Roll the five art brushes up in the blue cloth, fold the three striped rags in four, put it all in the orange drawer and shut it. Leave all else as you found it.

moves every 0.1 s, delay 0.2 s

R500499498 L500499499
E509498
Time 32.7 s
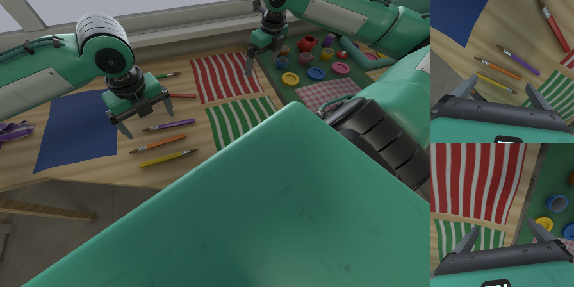C562 R541604382501600500579499561110e624562343 L457598319500600500580500560110e378555273 E463562

R501499499 E531494
E564488
E598481
E626476
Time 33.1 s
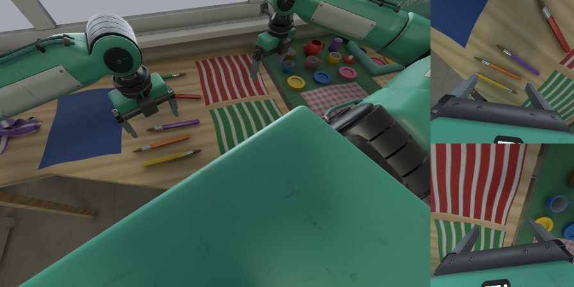C561 R562605374501600500587499548110e638562323 L470599324500600500588500548110e385556290 E472560

E642472
E647472
E637473
E615478
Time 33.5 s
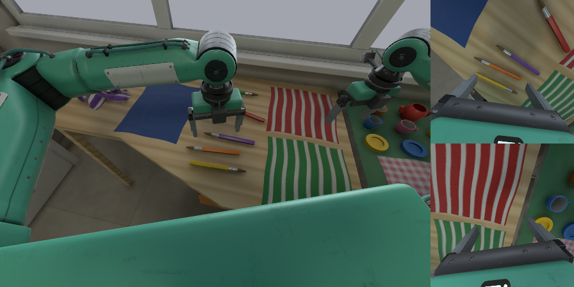C555 R621606327501600500600499501110e663563245 L516600327500600500600500500110e425557338 E500555

E581484
hold
hold
hold
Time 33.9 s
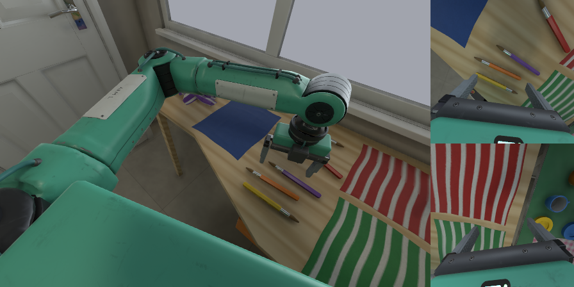C550 R648608269500600500592499460110e653565178 L552601312500600500591500459110e473558359 E524550

hold
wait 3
E506499
E526494
E557486
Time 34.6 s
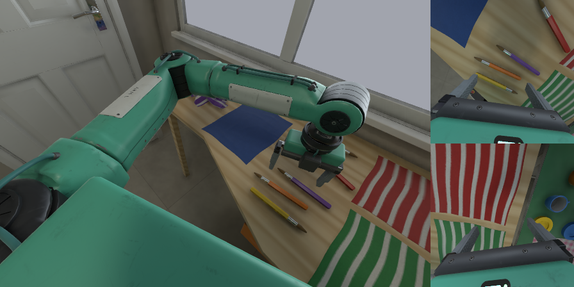C550 R648608267500600500591499458110e652565175 L553601311500600500591500458110e475558360 E525550

E592477
E621470
E639465
E645464
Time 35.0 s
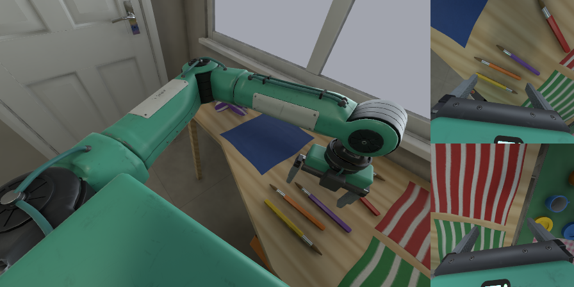C546 R651609220500600500574499433110e627566131 L574603291500600500574500432110e515560361 E543546

E636466
E614472
E580480
hold
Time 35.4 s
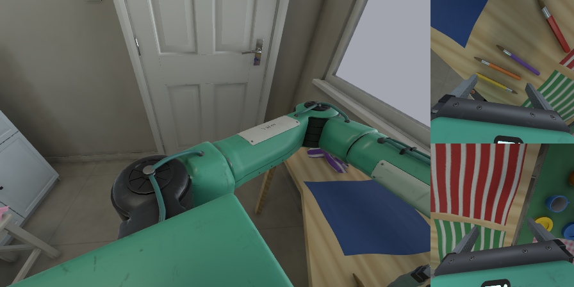C538 R620611139500600499526499403110e552569078 L594605240500600500525500403110e582562331 E576537

hold
hold
hold
hold
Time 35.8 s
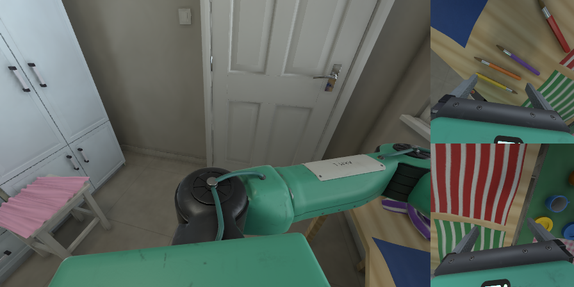C535 R605612121500600499510499401110e528569071 L594606226500600500510500400110e597563317 E585535

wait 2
E497500
E486500
E467500
E444500
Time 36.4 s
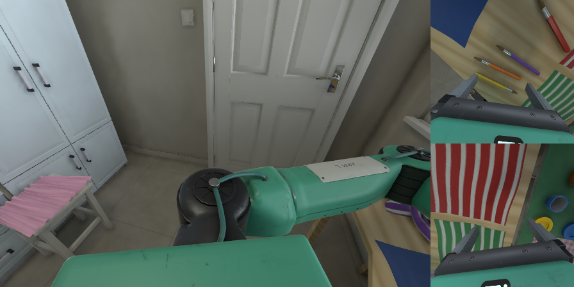C535 R606612122500600499511499401110e529569072 L594606227500600500511500401110e596563318 E584535

E420500
E397500
E376500
E358500
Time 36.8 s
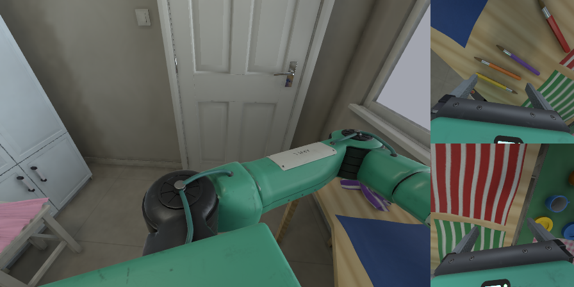C535 R632612156500600499539499408110e573569086 L592606253500600500538500408110e567563341 E568535

E342500
E329500
E319500
E312500
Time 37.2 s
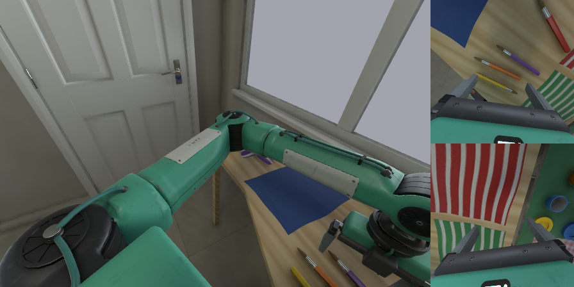C535 R649612262500600500590499457110e651569170 L554606308500600500590500456110e478563357 E526535

E309500
E310500
E315500
E322500
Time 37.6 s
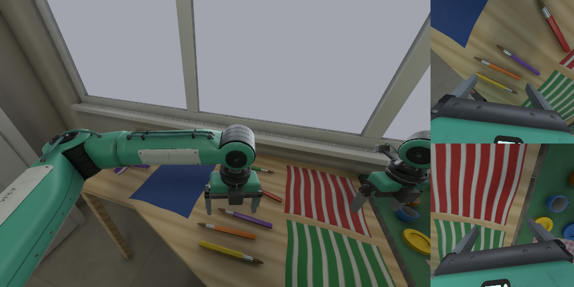C536 R583612358501600500594499534110e650569295 L484606322500600500594500534110e394563302 E481535

E333500
E348500
E365500
E385500
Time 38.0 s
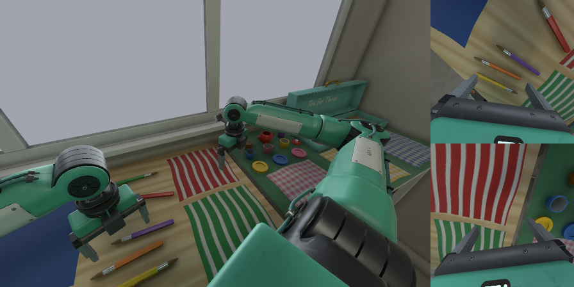C536 R493612381500600500556499583110e584569370 L434606295500600500556500583110e373563226 E445535

E406500
E430500
E455500
hold
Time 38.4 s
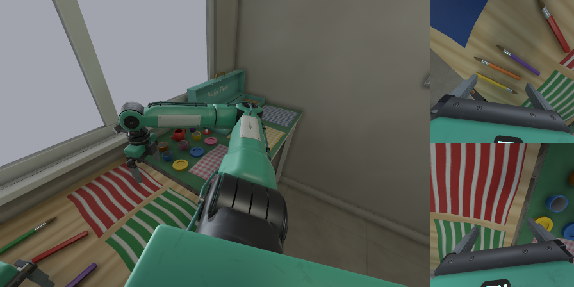C535 R430612364500600501515499599110e517569392 L413606260500600500516500599110e387563172 E420535

hold
hold
hold
hold
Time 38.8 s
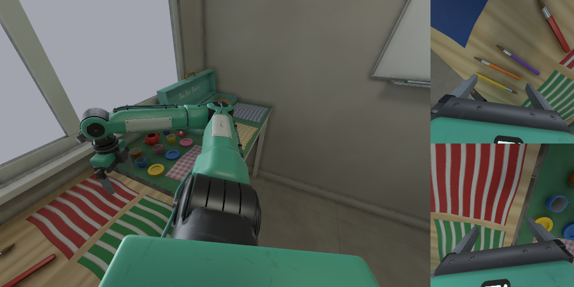C535 R419612357500600501507499600110e504569393 L411606253500600500508500600110e392563163 E415535

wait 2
R501497499 L501498499
R501492499e499496500 L501493499e500494500
R502485499e500487500 L501486499e500487500
R502478499e500481500 L501478499e500480500
R502474499e499482500 L501474499e500477500
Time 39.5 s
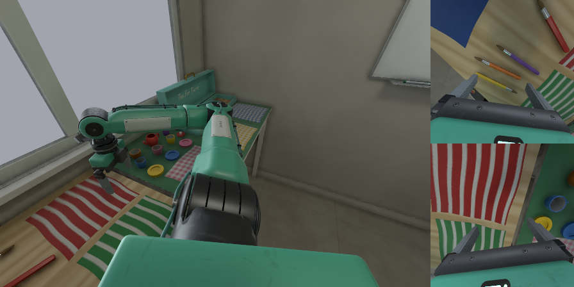C535 R419612357500600501507499600110e504569393 L411606253500600500508500600110e392563163 E415535

R501473500e498484500 L501472499e499476501
R501479500e498487500 L501479499e499481501
R501482499e498488499 L500482499e499484501
R502480499e499484499 L500481499e499482501
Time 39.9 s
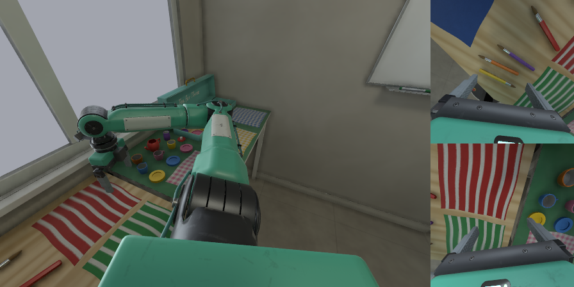C535 R419610357500600501507499600110e504570393 L411604253500600500508500600110e392562163 E415535

R502476499e499481499 L501477499e499478501
R501476499e499479500 L502477499e500477500
R501478499e499481500 L501477499e500479500
R501479500e499483500 L500479499e500480500
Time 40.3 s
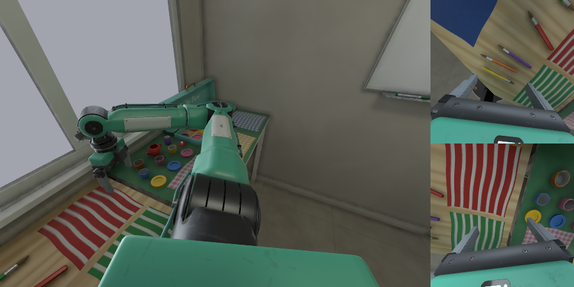C535 R419611357500600501507499600110e503571393 L411604253500600500508500600110e392563163 E415535

R502480500e499485499 L501481499e499482501
R502478499e499483499 L501479499e500481501
R502476499e498480499 L501476499e500479501
R501477499e499479500 L501477499e500477500
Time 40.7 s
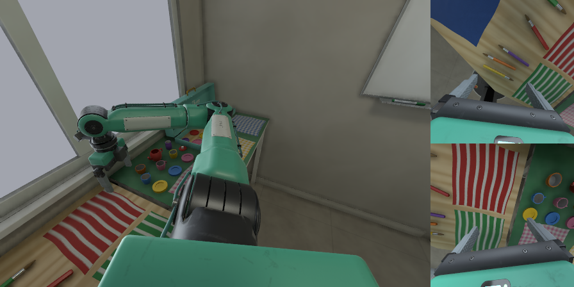C535 R419611357500600501507499600110e504571393 L411604253500600500508500600110e392564163 E415535

R501482499e500480500 L501482499e500480500
R502488499e500486500 L501489499e500487500
Re501496500 L501495499
hold
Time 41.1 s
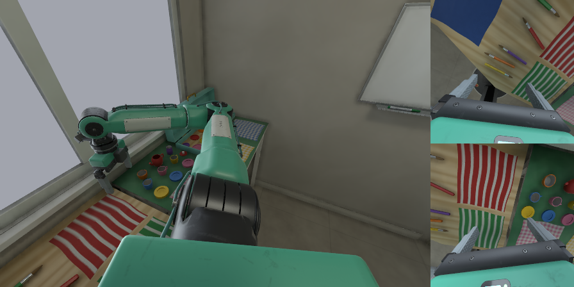C535 R419612357500600501507499600110e504569393 L411606253500600500508500600110e392563163 E415535

hold
hold
hold
B500501499
B501508495
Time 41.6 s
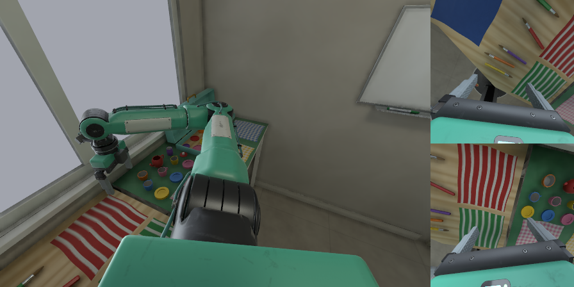C535 R419612357500600500507500600110e504570393 L411606253500600500508500600110e392563163 E415535

B503519487
B505531478
B507542471
B508552464
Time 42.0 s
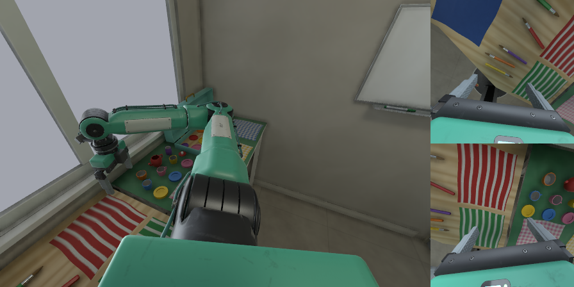C536 R419612356500600500507500600110e504570392 L411606252500600499508501600110e392563161 E415535

B510559459
L501499499 B511563456
B512566454
B512568453
